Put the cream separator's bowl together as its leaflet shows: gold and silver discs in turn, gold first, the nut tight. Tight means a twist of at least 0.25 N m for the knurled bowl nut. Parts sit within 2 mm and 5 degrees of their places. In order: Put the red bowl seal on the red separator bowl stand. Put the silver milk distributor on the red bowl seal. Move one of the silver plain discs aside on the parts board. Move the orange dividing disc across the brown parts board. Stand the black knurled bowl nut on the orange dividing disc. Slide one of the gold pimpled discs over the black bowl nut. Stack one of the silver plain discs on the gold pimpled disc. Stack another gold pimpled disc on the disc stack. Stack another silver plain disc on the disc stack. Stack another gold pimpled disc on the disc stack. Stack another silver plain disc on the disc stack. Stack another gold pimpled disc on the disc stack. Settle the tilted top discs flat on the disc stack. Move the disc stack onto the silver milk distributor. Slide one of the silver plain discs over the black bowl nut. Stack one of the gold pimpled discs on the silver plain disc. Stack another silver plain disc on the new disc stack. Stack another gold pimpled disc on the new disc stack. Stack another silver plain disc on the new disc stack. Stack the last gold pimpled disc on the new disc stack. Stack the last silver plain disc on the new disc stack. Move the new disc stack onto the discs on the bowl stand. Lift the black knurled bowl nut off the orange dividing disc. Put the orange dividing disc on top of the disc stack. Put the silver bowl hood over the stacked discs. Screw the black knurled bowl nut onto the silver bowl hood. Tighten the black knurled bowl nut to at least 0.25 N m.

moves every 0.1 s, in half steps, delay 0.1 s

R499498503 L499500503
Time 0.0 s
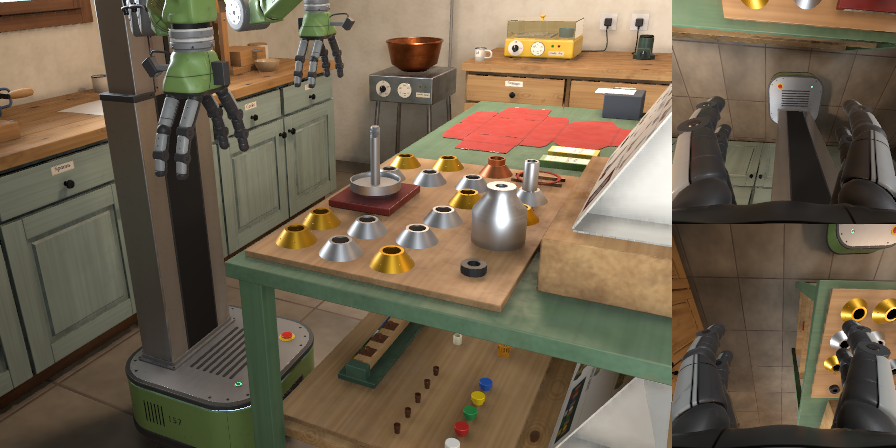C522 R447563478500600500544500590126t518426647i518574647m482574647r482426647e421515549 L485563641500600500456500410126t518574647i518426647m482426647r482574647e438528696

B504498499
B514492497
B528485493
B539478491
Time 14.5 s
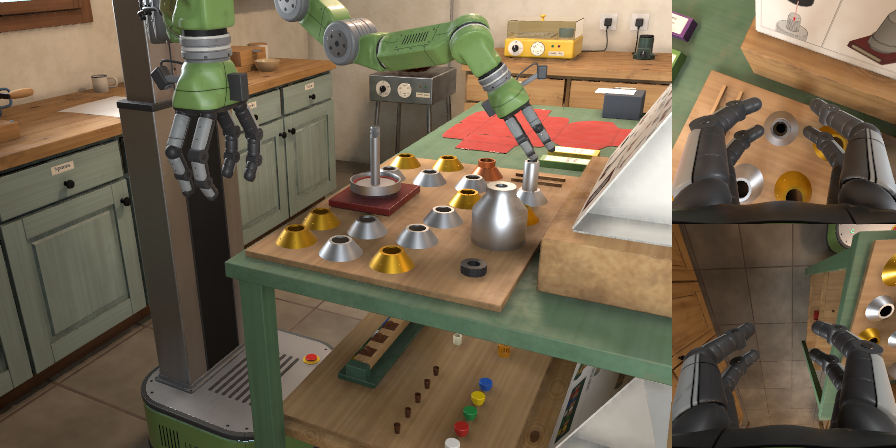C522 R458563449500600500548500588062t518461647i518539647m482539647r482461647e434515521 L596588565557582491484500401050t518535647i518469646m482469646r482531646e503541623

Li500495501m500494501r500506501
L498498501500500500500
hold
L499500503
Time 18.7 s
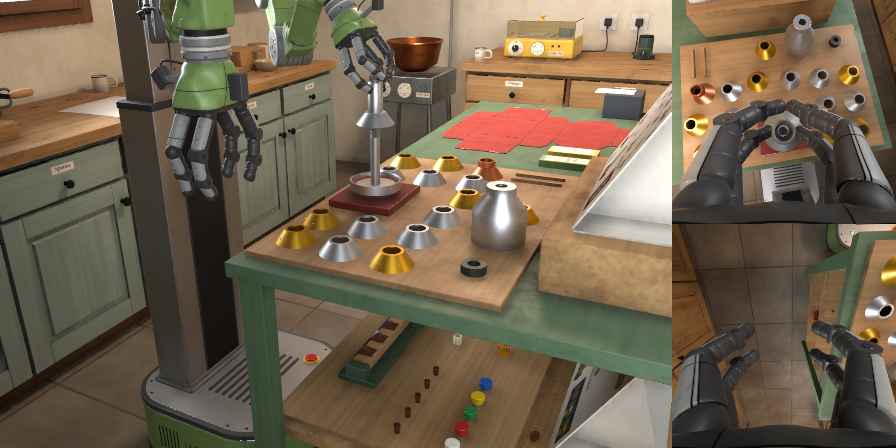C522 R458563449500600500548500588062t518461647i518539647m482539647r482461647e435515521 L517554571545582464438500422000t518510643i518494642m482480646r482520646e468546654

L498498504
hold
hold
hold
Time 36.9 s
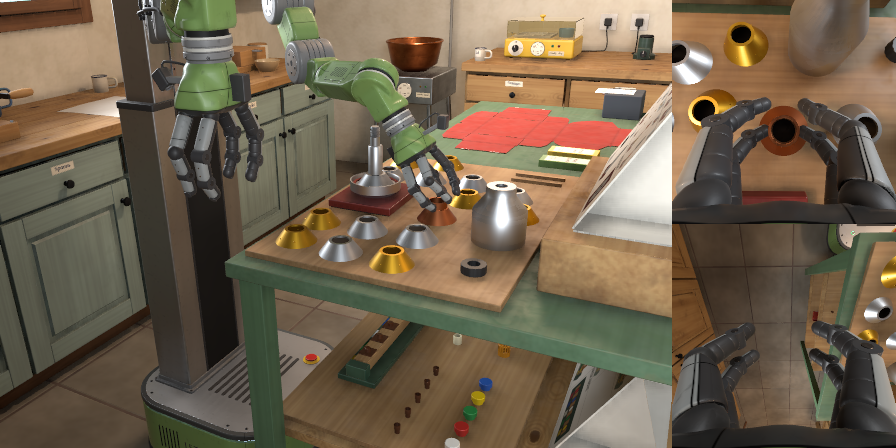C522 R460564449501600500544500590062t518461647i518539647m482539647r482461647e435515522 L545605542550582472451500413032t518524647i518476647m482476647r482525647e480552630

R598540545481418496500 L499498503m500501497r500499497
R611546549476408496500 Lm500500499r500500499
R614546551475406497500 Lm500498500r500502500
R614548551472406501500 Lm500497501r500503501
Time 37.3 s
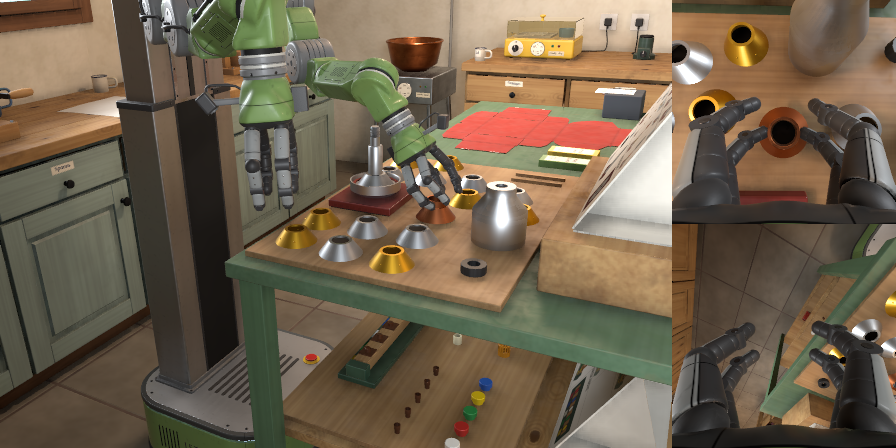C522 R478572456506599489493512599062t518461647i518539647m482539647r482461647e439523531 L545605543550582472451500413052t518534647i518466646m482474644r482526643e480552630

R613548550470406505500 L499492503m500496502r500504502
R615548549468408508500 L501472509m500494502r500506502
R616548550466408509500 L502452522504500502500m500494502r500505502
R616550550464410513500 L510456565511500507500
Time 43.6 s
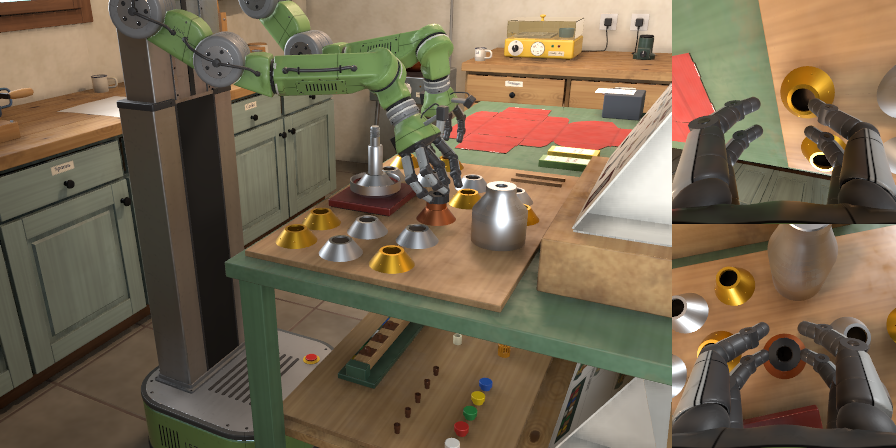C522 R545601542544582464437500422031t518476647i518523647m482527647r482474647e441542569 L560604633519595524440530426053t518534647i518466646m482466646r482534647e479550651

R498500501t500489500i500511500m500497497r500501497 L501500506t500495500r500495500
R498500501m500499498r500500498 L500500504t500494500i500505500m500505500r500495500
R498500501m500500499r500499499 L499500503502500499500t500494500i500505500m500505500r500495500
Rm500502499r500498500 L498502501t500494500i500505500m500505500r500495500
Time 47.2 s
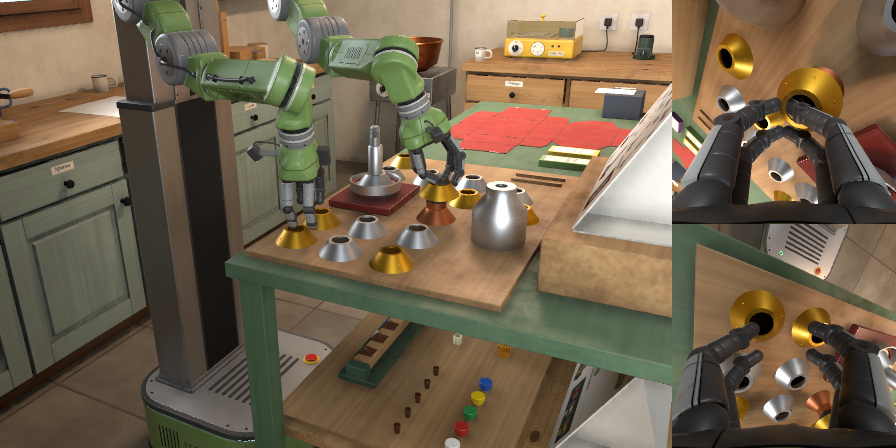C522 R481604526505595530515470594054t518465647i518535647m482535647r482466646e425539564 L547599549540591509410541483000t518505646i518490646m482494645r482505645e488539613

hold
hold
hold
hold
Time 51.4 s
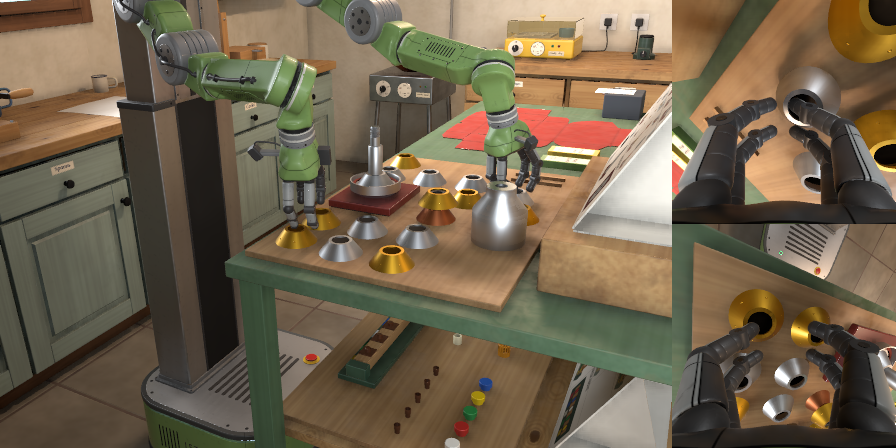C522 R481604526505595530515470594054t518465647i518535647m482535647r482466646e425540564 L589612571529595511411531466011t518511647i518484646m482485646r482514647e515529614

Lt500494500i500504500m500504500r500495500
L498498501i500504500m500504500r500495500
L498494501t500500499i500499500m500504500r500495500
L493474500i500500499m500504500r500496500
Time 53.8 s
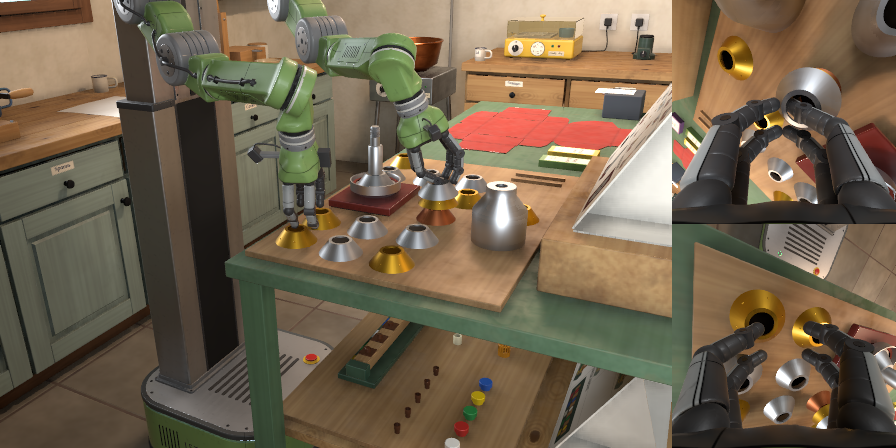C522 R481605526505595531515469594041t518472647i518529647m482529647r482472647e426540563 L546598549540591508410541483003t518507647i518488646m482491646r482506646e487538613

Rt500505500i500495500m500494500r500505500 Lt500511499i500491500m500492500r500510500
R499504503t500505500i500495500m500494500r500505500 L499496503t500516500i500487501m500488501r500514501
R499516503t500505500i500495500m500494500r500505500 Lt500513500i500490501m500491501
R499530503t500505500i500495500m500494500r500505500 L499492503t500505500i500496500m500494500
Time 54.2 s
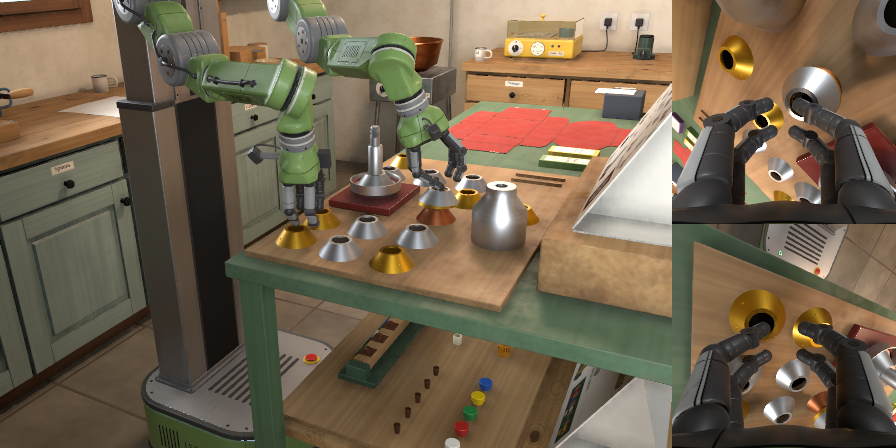C522 R481606526505595531515469594029t518478647i518523647m482522647r482477647e426540563 L546598549540591508410541483025t518519646i518478646m482483646r482516646e487538613

R499532503t500505500i500495500m500494500r500505500 L498474508498498501500i500501500m500498500
R498524501t500505500i500495500m500494500r500505500 L499458522498496501500i500503500
R499512503t500505500i500495500m500494500r500505500 L502470560498486504500t500499500
Rt500505500i500495500m500494500r500505500 L500496602497474507500
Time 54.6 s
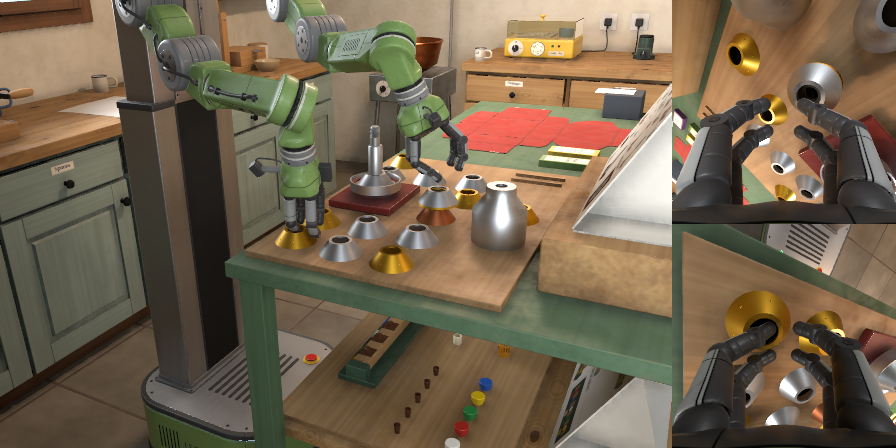C522 R481612526505595531515469594016t518485647i518517647m482515647r482483647e426542563 L546592551540592508411540481028t518522646i518478646m482479646r482521647e487538615

Rt500505500i500495500m500494500r500505500 L501516627495466508500
Rt500505500i500495500m500494500r500505500 L502524633497464507500
Rt500505500i500495500m500494500r500505500 L502528633500464507500
R500496500t500505500i500495500m500495500r500505500 L500528632500466507500
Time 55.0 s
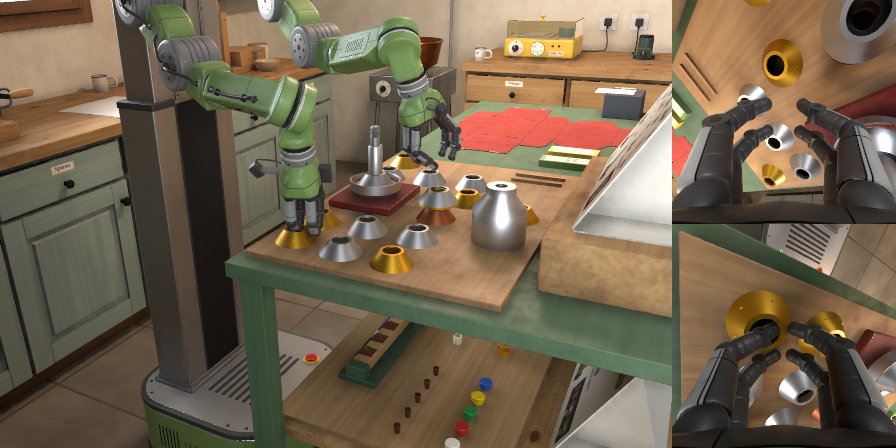C522 R481612526505595531515469594005t518491647i518512647m482508647r482489647e426542563 L547595576533594513415535460026t518521646i518479646m482479646r482521647e484544630

R503478501498504501500t500500499i500499500r500505500 L500528629499466506500
R512456504498512501500t500499499r500505500 L501528622500466504500e475522558
R548448513494538501500t500505497i500492496m500493496r500506497e504488502 L500530592502474503500
R585454520489566505500t500511496i500486494m500486493r500511494 L499534559502484503500
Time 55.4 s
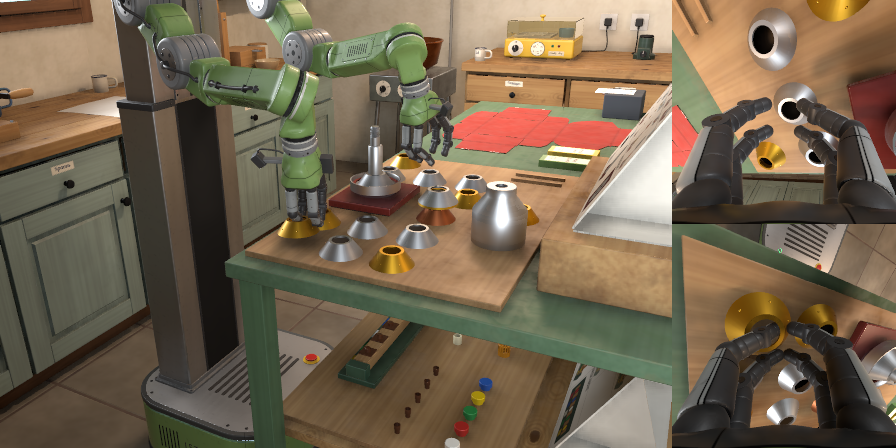C522 R483606526506595529521470593004t518491646i518511647m482506648r482493647e426541563 L547601601525595518426531441026t518521646i518479646m482479646r482521647e478548644

R609464524488584503500t500514494i500482492m500482490r500516491 L501522528
R617472526490592499500t500512495r500515492 L499510510
R620476527494596494500
R620476529496598490500i500484493
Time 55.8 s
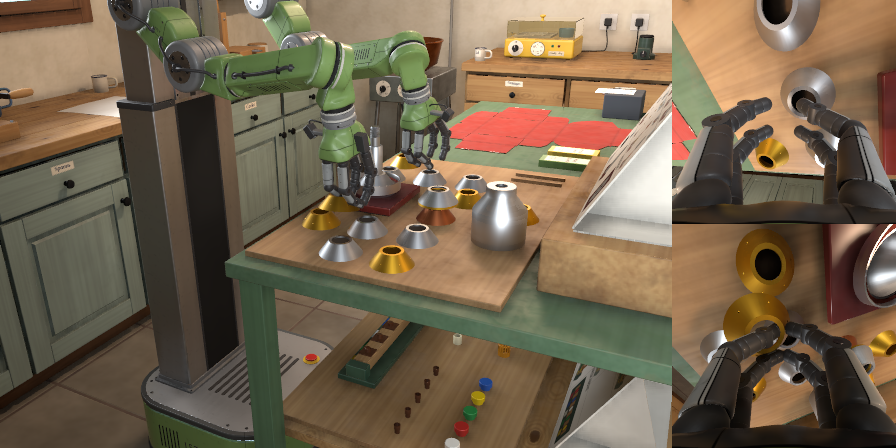C522 R506600531517597514571478567000t518493646i518508646m482504646r482493646e429543563 L547605606523595520428530438026t518521646i518479646m482479646r482521647e477550647

R620478529498596485500
R620478529500596481500
R618480528504592476500
R610486526507586474500
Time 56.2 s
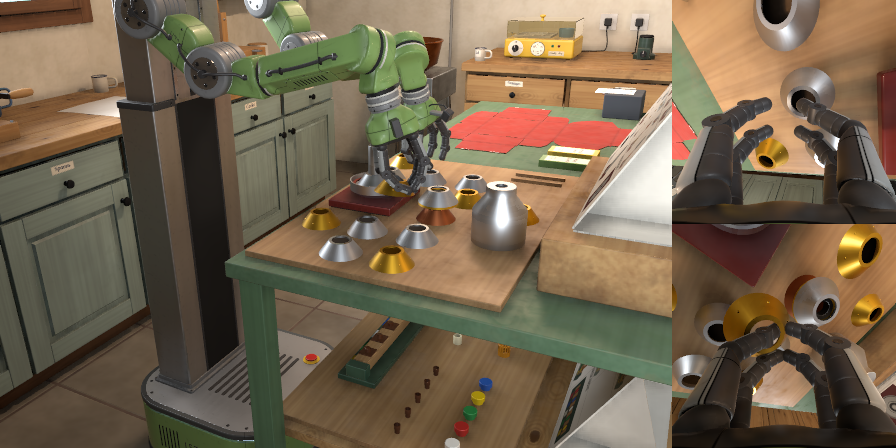C522 R531595535530595497595471509000t518493646i518508646m482504646r482493646e439546563 L547605606523595520428531438026t518521646i518479646m482479646r482521647e477550647

R581504520506562480500
R548518513505538485500
R519518504
hold
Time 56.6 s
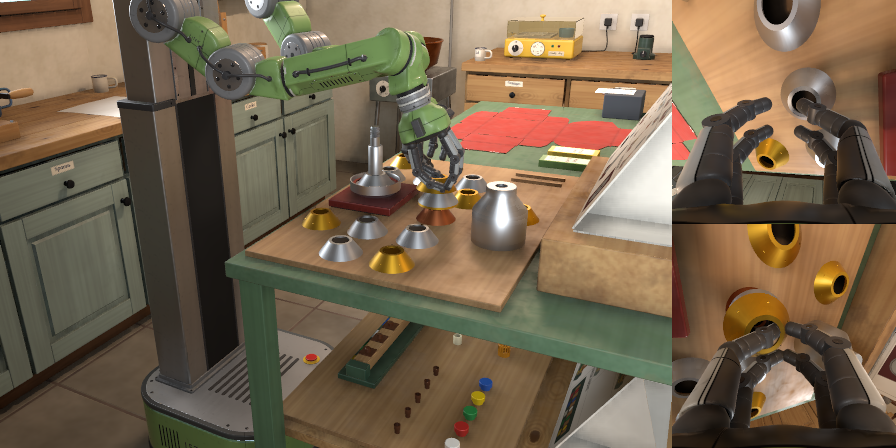C522 R546597538538592487587460471000t518493646i518508646m482504646r482493646e447547564 L547605606523595520428531438026t518521646i518479646m482479646r482521647e477550647

hold
hold
hold
hold
hold
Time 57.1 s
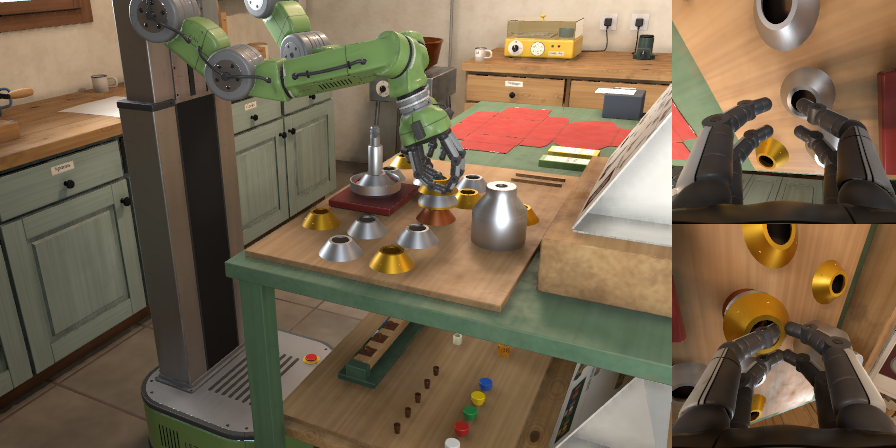C522 R546597538538591487587459471000t518493646i518508646m482504646r482493646e447547564 L547605606523595520428531438026t518521646i518479646m482479646r482521647e477550647

hold
R497498499500502500500
hold
hold
hold
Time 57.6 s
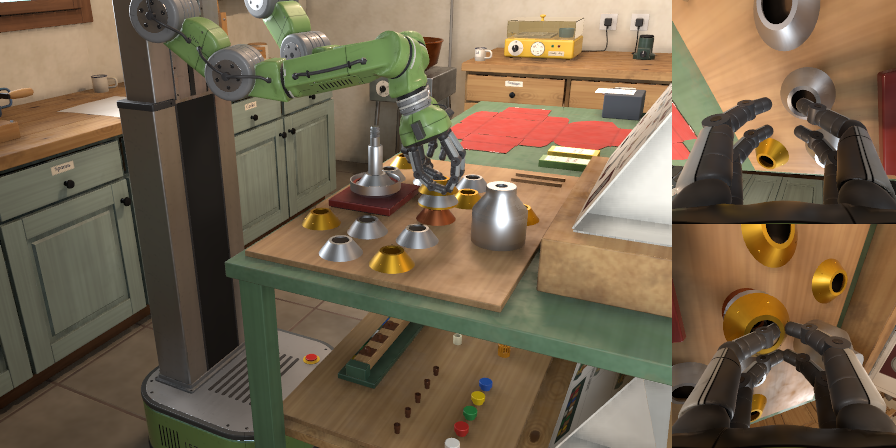C522 R546597538538591487586459470000t518493646i518508646m482504646r482493646e447547564 L547605606523595520428531438026t518521646i518479646m482479646r482521647e477550647

R499498503t500506498i500492497m500492497r500508497 L499516503t500496500i500505500m500505500r500494500
R498496504t500501500i500499500m500499500r500501500 L499530506
R498498504t500499500i500501500m500501500r500499500 L497532507t500496500i500505500m500505500
R497500502t500499499i500502499m500501499r500498499 L498524504t500496500i500505500m500505500r500494500
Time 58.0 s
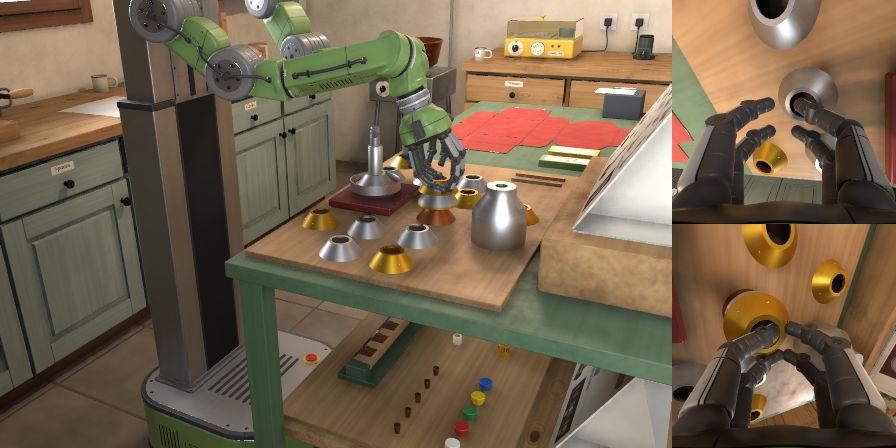C522 R546597538538591487586459470001t518492647i518509647m482505647r482492647e447547564 L547609607523595520428531438019t518518646i518482646m482483647r482516647e477551647

Rt500498499i500502499m500502499r500498499 L498514501t500496500i500505500m500505500r500494500
Rt500498500i500503500m500503500r500498500 Lt500496500i500505500m500505500r500494499
R498496501t500491499i500508500m500511500r500492500 Lt500497501i500505500m500505500r500494500
Rt500486499i500511500m500514500r500489500 Lt500496501i500505500m500505500r500494500
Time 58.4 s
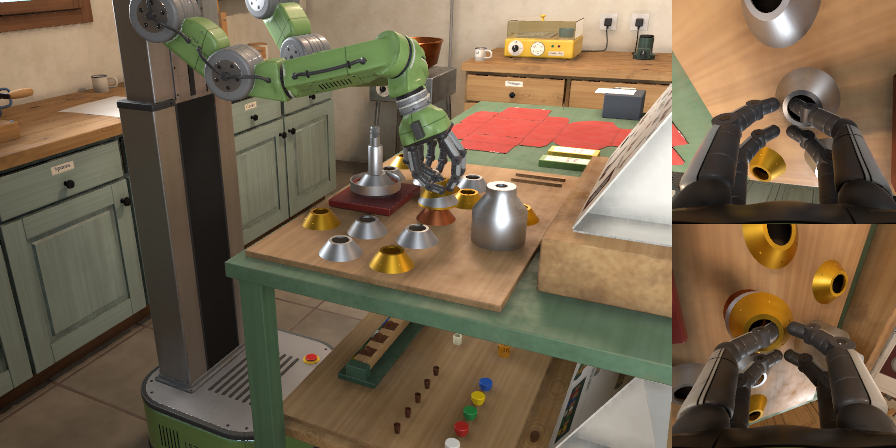C522 R546597539538591487586459470007t518489647i518512646m482508646r482490646e447547564 L547612607523595520428530438008t518512646i518488647m482488647r482510647e477551648

R498496501t500490500i500508500r500490501 Lt500496500i500505500m500505500
R497492499t500496501r500494501 L498500501t500495500i500501500m500505500r500496500
R494474501500496500500 Lt500497498i500504498m500503498r500496498
R485460502498486504500 L497496499t500493497i500510495m500509495r500490495
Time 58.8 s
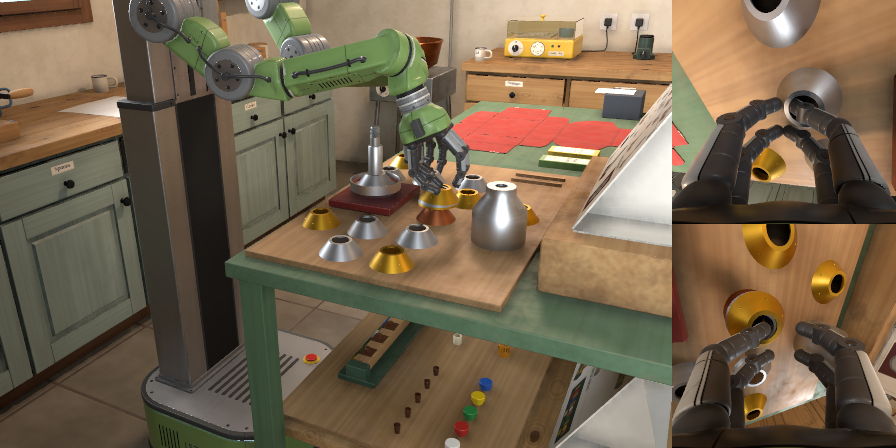C522 R546596538538591487586459470027t518478647i518521646m482520646r482480647e447547564 L547612607523595520428531438003t518509647i518490647m482493647r482506648e476551648

R454470505496460512500 L498474497t500490495i500517492m500515492r500484491
R424492507493434519500e464488499 L499450487499504498500t500490495i500517492m500516492r500484491e502496496
R405512510493416523500e474492500 L499438446501514497500t500489495r500484492e516486473
R400518513494408520500 L498438407502524496500i500515493
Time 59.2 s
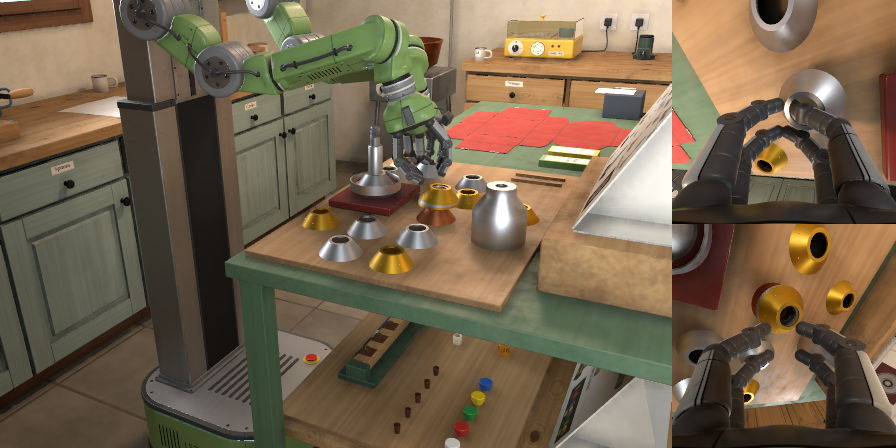C522 R535592540533594495594467502026t518479647i518521646m482521646r482479647e443545564 L547605605524595519427531439000t518508646i518493646m482493646r482504646e477551647

R400524513498406515500 L500448380502532496500
R399526511501406513500 L500458371501534494500
R400526510505406511500 L498466367501536494500
R400524513509406506500 L498474367500536493500
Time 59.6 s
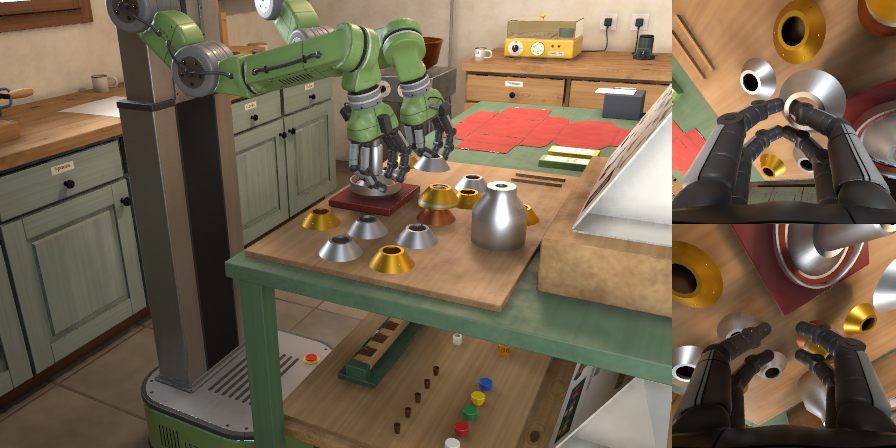C522 R515596543521597512576477561026t518479647i518521646m482521646r482479647e432545565 L547596580531594515417535457000t518507646i518493646m482493646r482504646e483546635

R401524515511408503500 L499482369502534492500
R407524513512414500500 L498492376503532493500
R431530510511434498500 L498508407501524494500
R457532506508458497500 L499524446498514497500
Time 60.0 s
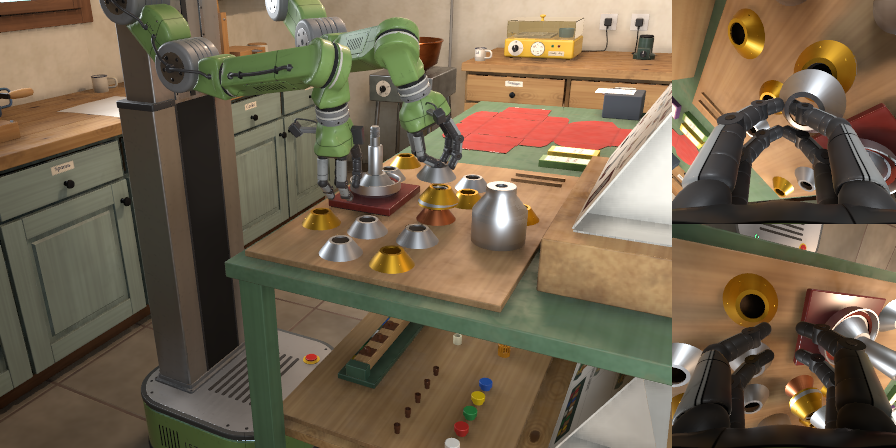C522 R496601546508596528527471592026t518479647i518521646m482521646r482479647e424543568 L547593554539592510411540479000t518507646i518493646m482493646r482504646e487540618

R478522507504480500500 L499522479497508499500
R492508505
L499500503
hold
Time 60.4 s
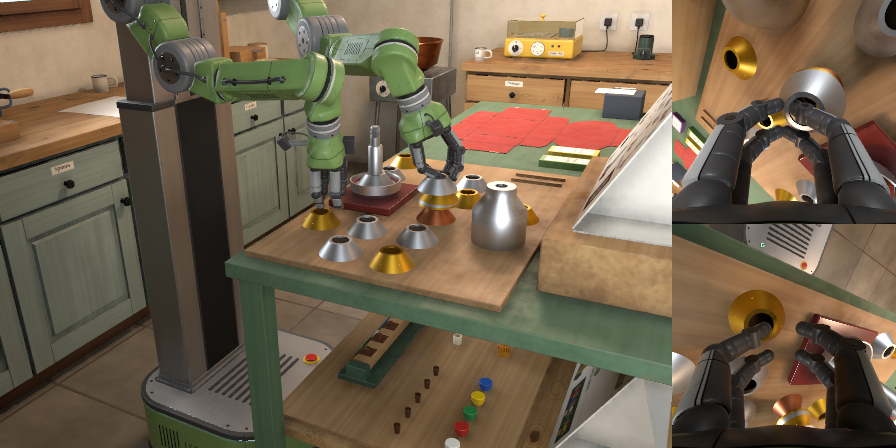C522 R492605547505595531514468594026t518479647i518521646m482521646r482479647e423543568 L547596549540591508410540483000t518507646i518493646m482493646r482504646e488538613

hold
hold
R500514500t500506500i500496500m500496500r500505500 L501498502t500495497i500507497m500508496r500492496
R500530500498500501500 L503498501t500501500i500501500m500501500r500499500
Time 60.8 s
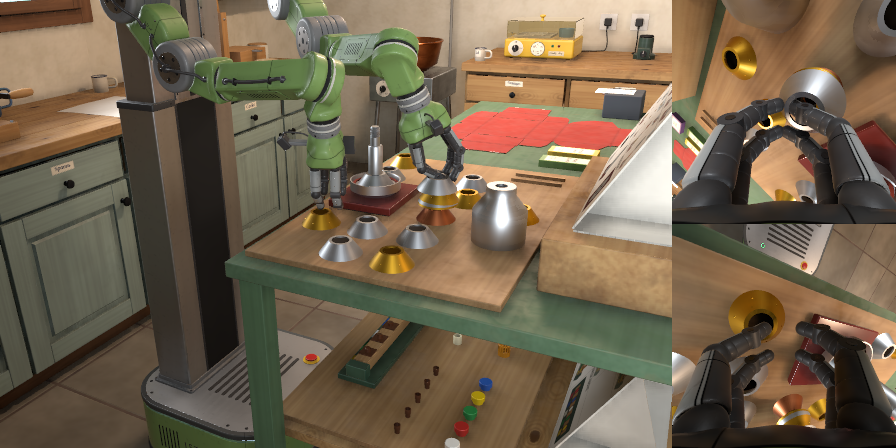C522 R492605547505595531515468594026t518479647i518521646m482521646r482479647e423543568 L547596549540591508410540483000t518507646i518493646m482493646r482504646e488538614

R498534501t500506500i500496501r500505500 L503498501i500499500m500499500r500501500
R498524501t500506500i500496501m500496501r500506500 L501500502t500501500i500498500m500498500r500502500
R498512501t500506500i500495500m500496500r500505500 Lt500501500i500498500m500498500
Rt500506500i500494500m500495501r500506500 L499498503t500502500i500497500m500498500r500502500
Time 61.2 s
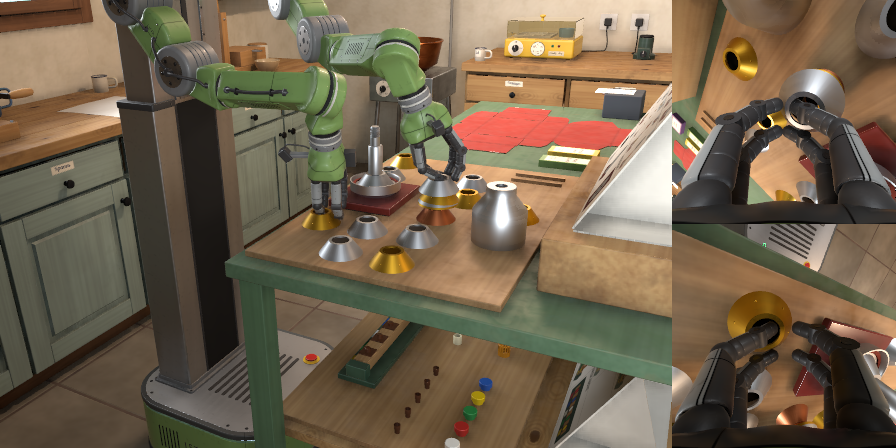C522 R492611546504595531515469594013t518487647i518516647m482516647r482486647e424545568 L547596549540592508410540482003t518510647i518491646m482491646r482506646e488538613

Rt500506500i500493500m500494500r500506500 L499496503t500509499i500491500m500492500r500511500
Rt500506500i500494500m500495500r500506500 L499494503t500513499i500489500m500489500r500514500
R499500503t500501499i500498499m500494499r500506499 Lt500510499
R499496503t500500499m500494500r500504500 L499492503t500503500
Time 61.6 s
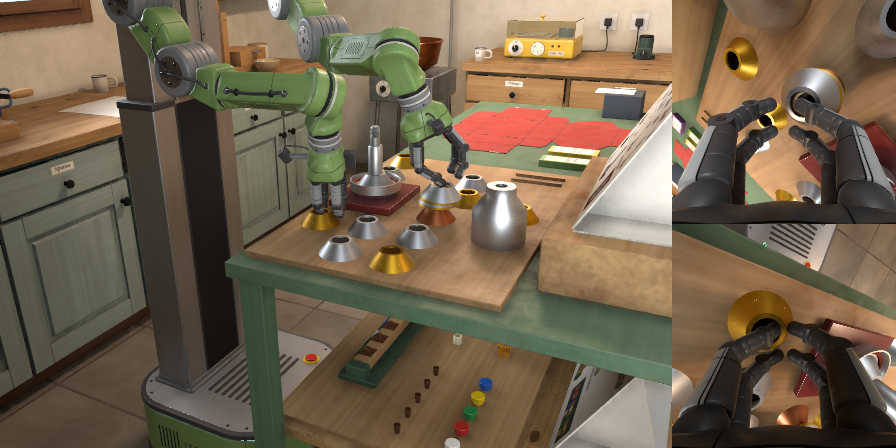C522 R492612546504595531515469594003t518493648i518512648m482510647r482493647e423545568 L547596549540591507410540482022t518520646i518482646m482483646r482516646e488538613

R501478502499502498500m500495500 L500476504
R510454501497510499500t500506498i500493498m500496498r500504498 L504462514500496500500
R537442498492538503500t500510496i500488495m500491494r500511494 L520474547499490503500m500499500
R570440494489568505500t500514494i500482492m500485491r500517491 L537498583499482506500
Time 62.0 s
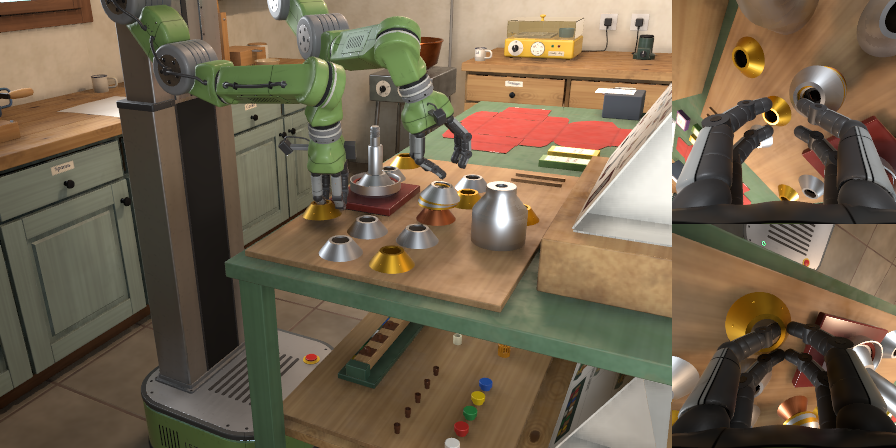C522 R493606546506595529520470593002t518493647i518510647m482507647r482494647e423545568 L548591550539592508410540481026t518521646i518479646m482480646r482521646e488537614

R590448493488586503500i500482492 L550518603497478507500
R597456494490594499500 L552528607497476507500
R598466491492596495500 L552532607497476507500
R599470488496596490500 L550532608499476506500
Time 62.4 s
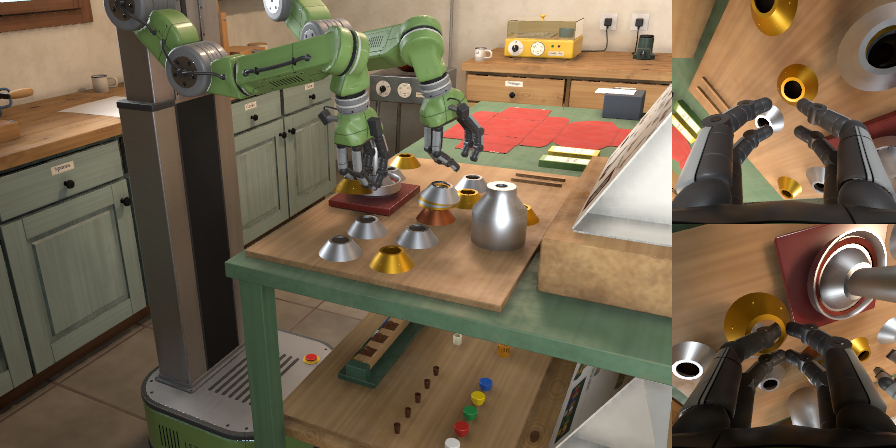C522 R512596544518597514571478567000t518494646i518509646m482507646r482496646e429545566 L558595571533594511413535467026t518521646i518479646m482479646r482521646e491541624

R599476488500596486500 L548530604499478506500
R600480490503594482500 L543530596500480504500
R600488490505592478500 L532530570499484503500
R594494489507586477500 L518532543501490502500
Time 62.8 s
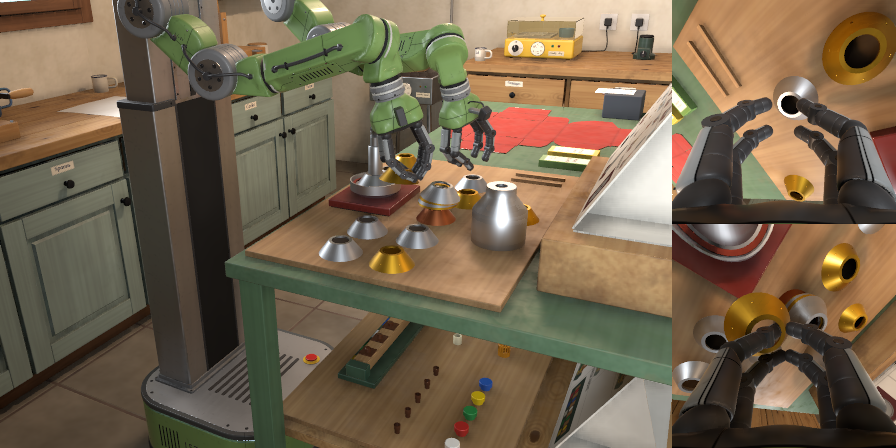C522 R533592540530595498595470509000t518494646i518509646m482507646r482496646e440547564 L568601591528595515417531453026t518521646i518479646m482479646r482521646e493544632

R568512493506562480500 L506520517
R540524496503538486500 L500508504
R513522499
R502508499501506497500
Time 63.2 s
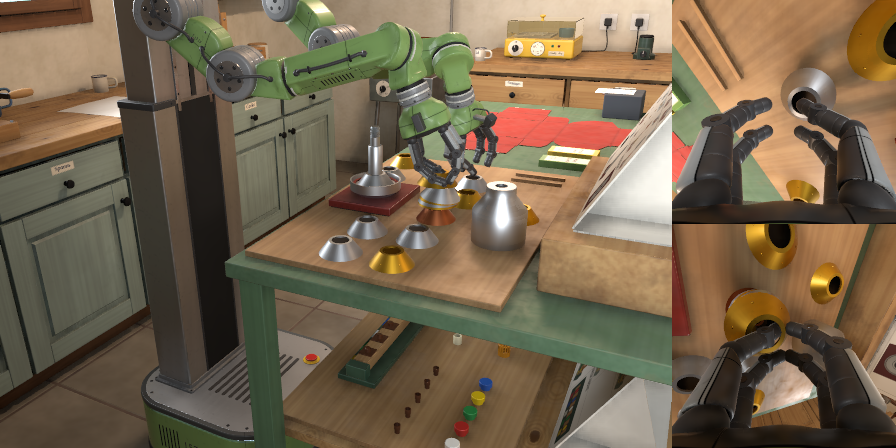C522 R546595538537592487587460471000t518494646i518509646m482507646r482496646e448548564 L570605594526595516419531451026t518521646i518479646m482479646r482521646e494545634

R497500499501500497500
hold
hold
hold
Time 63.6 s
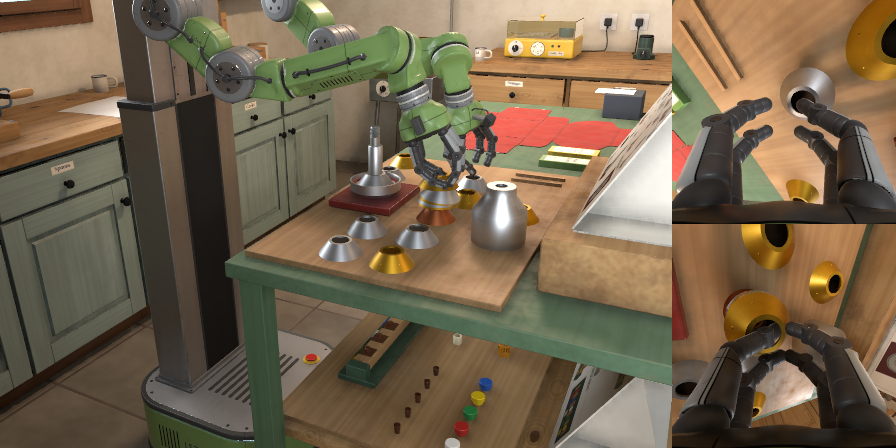C522 R546595538539591487586459470000t518494646i518509646m482507646r482496646e448548564 L570605594527595516419531451026t518521646i518479646m482479646r482521646e494545634

R500498500t500506498i500492497m500493497r500508497 L500514504t500496500i500504500m500504500r500496500
R503498501t500499500i500499500m500499500r500501500 L500528507
Ri500501500m500501500r500499500 L499530506m500504500r500496500
Rt500499500i500502500m500501500r500499500 L499522503t500496500i500504500m500505500r500496500
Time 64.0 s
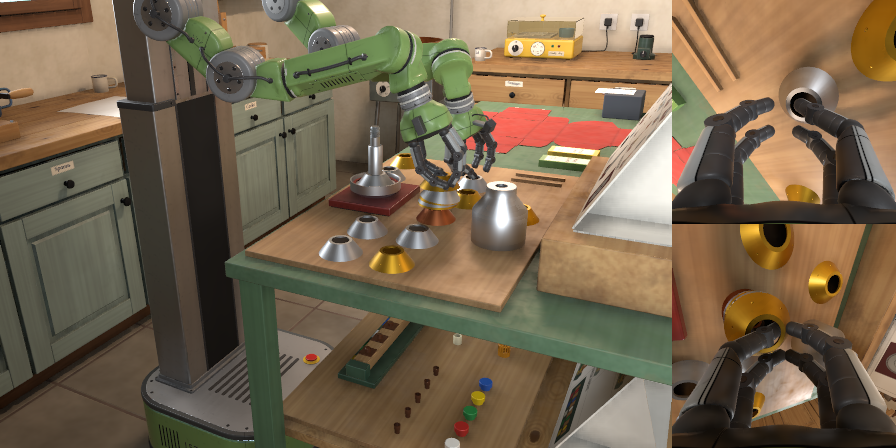C522 R547595538539591487586459470001t518492647i518510647m482508646r482495647e448548564 L570609595526595516419531451020t518518646i518482646m482482646r482518646e494546634

Rt500499499i500502499m500502499r500498499 L498514501i500504500r500496500
Rt500498499i500503499m500502499r500497499 Lt500497500m500505500r500496500
Rt500491499i500508500m500509500r500490500 Lt500497500i500504500m500505500r500496500
R497496499t500485500i500511501m500512501r500486501 Lt500497500i500504500m500505500r500496500
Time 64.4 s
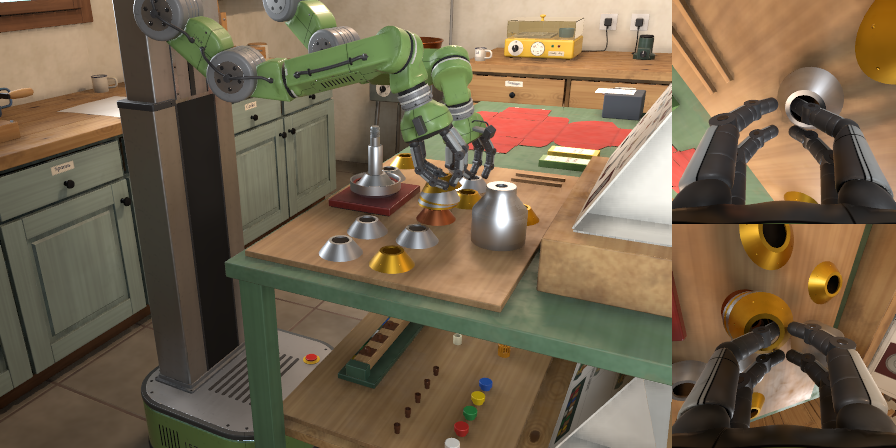C522 R547595538539591487586459471007t518490647i518512646m482510645r482492646e448548564 L570612595527595516419531451012t518514646i518486646m482487646r482513646e494546634

Rt500489500m500509501 Lt500497500i500504500m500505500r500496500
R497492499t500495500i500504500 L498496501t500497500i500504500m500505500r500495500
R495474496500502500500m500502500 L497476499t500497500i500504500m500505500r500495500
R489458486501504502500t500501500 L493454493t500496500i500504500m500504500r500495500
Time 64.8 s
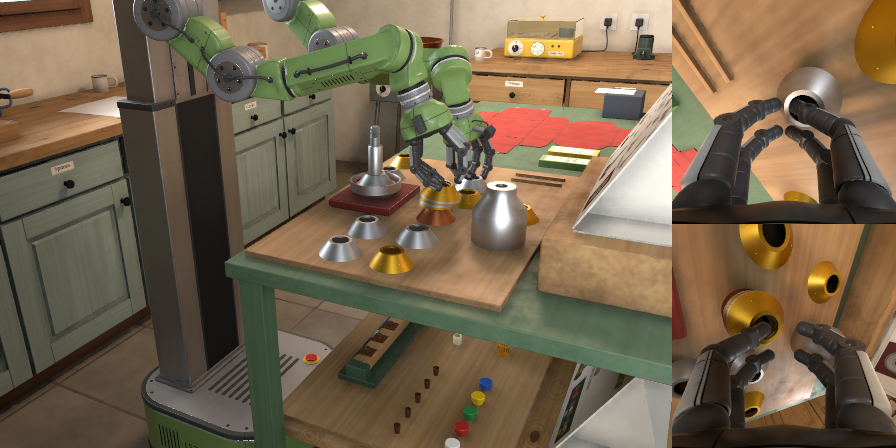C522 R547594538539591487586459470028t518478646i518522647m482520646r482480647e448548564 L570611595527595516418531451005t518510646i518490646m482492647r482509646e494546634

R469474451502510503500 L480438463501508497500t500499500i500503499m500503499r500498499
R450502416503518505500 L464436431500516496500t500495498i500509496m500508496r500492496
R436524394504522507500 L452440405501522494500t500492495i500515492m500514492r500486492
R435530388503522508500 L448450393503524493500t500490495i500515493m500515492r500485492
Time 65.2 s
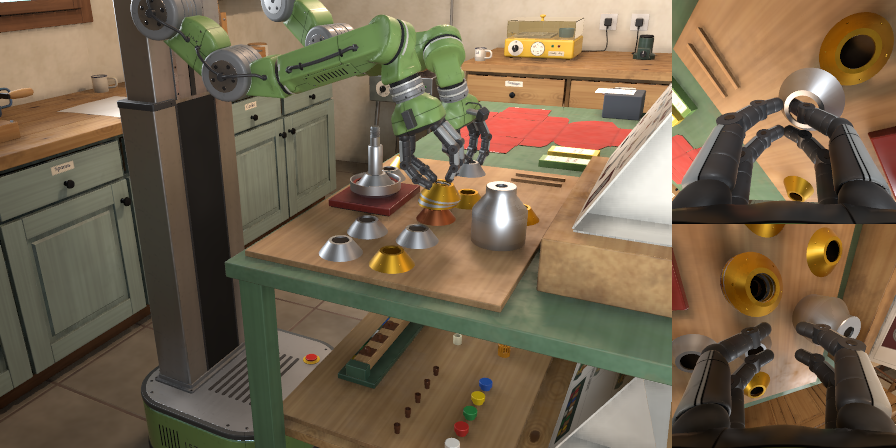C522 R540591526535593486584462462027t518479646i518521647m482521646r482479647e447547562 L566599585530594513416533457001t518509646i518492646m482494646r482507646e492544632

R434534390501522506500 L446460390504524495500t500489495m500516492r500484492
R437532391501522506500 L446468390503524493500
R436532394501524506500 L445476393503522493500
R440530400500522507500 L448488401501522494500t500490496r500485493
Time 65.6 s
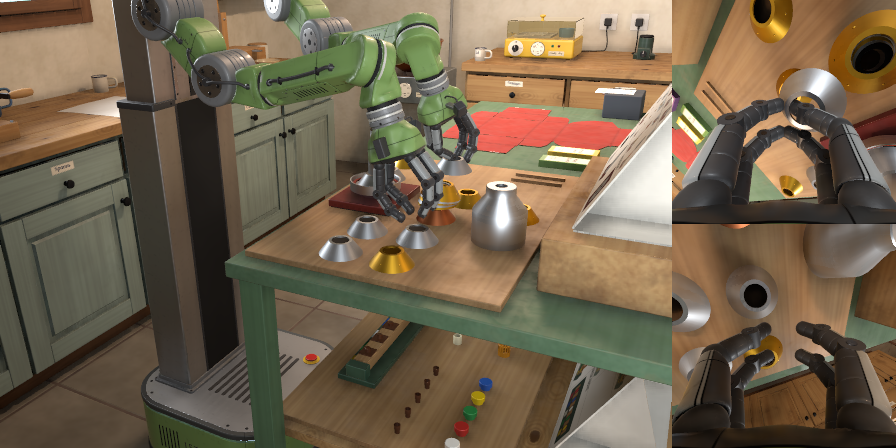C522 R526598503529594483579467448027t518479646i518521647m482521646r482479647e443548556 L554592563537592511412538473000t518508646i518493645m482495646r482506646e490540622

R456532429500516504500 L463506429501516497500
R472532459499510503500 L477522460499510498500
R488520484 L490520487
R496506498 L497508499
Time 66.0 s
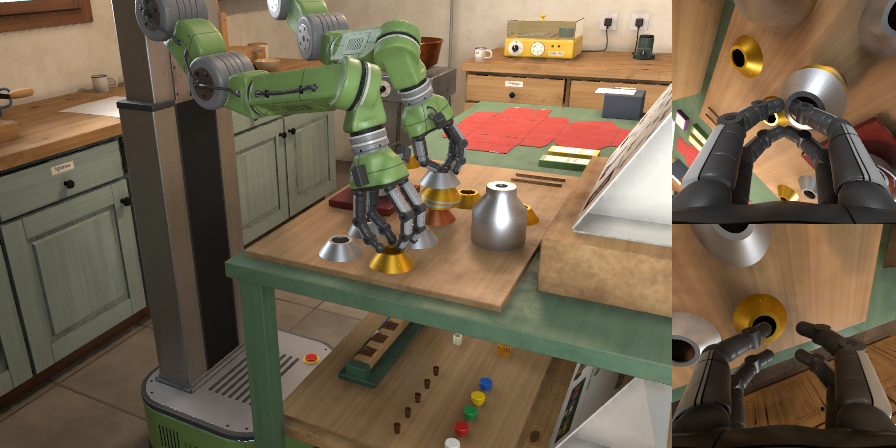C522 R518605489524595481574470440027t518479646i518521647m482521646r482479647e443548551 L548594549540591508410541482000t518508646i518493645m482495646r482506646e488537614

hold
hold
hold
hold
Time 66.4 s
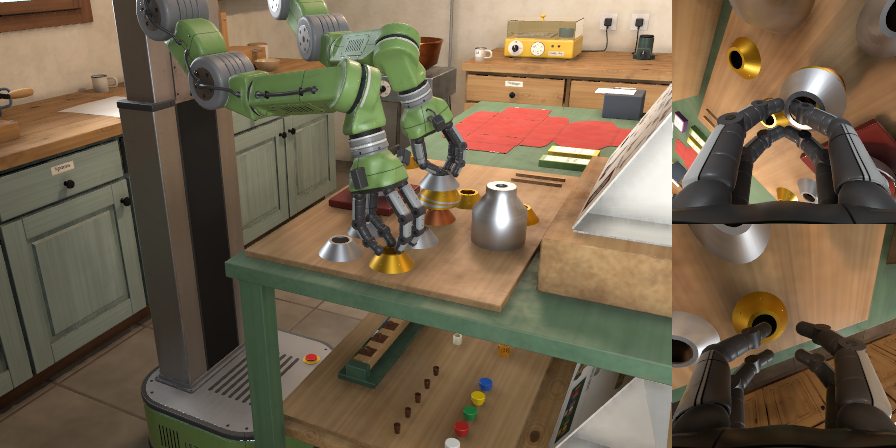C522 R518605489524595481574469440027t518479646i518521647m482521646r482479647e443549551 L548594549540591507410540482000t518508646i518493645m482495646r482506646e488537614

R498498501 L499498503
Re502502499 Le501506497
R499496503e503510498 Le501514497
Re503520498 L499496503e501522494
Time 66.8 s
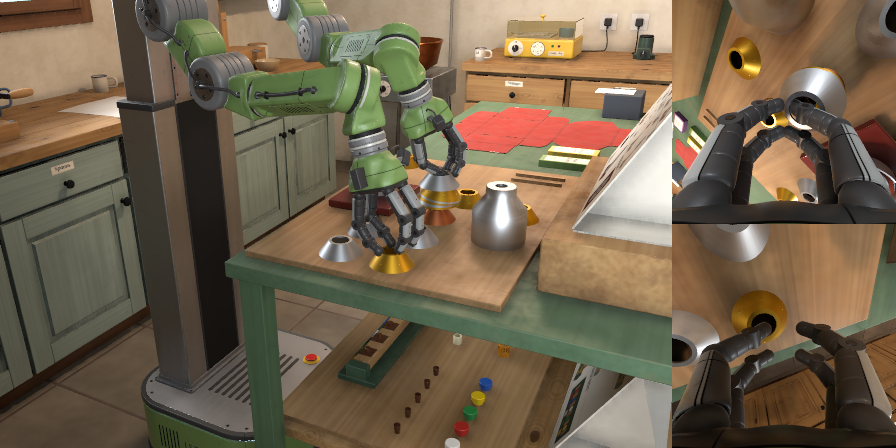C522 R517605489524595481574469440027t518479646i518521647m482521646r482479647e443549551 L548594549540591508410540482000t518508646i518493645m482495646r482506646e488538614

Re504526495 L499496503e503522493
Re504526495 Le503522493
Re506522494 Le503518493
Re504518495 Le503516493
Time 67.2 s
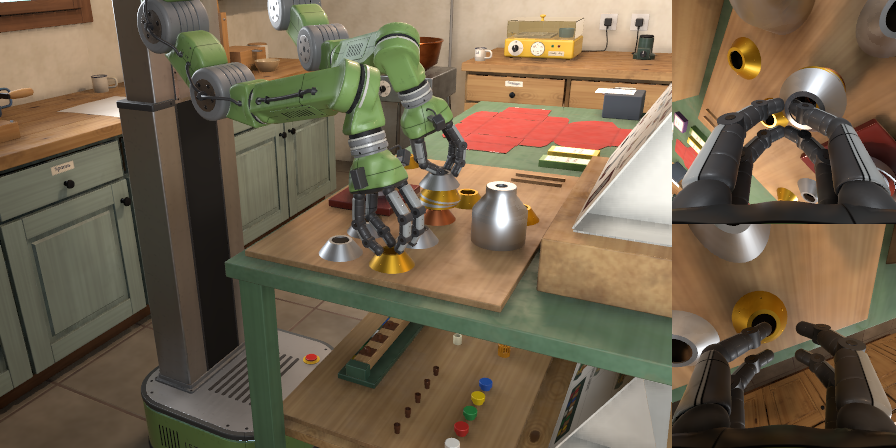C522 R518605489524595481574469440027t518479646i518521647m482521646r482479647e443553551 L548594549540591507410540482000t518508646i518493645m482495646r482506646e488543613

Re504516495 Le501514494
R499500503e504514495 L499500503e501512494
Re504512495 Le501510494
Re504510495 Le501508494
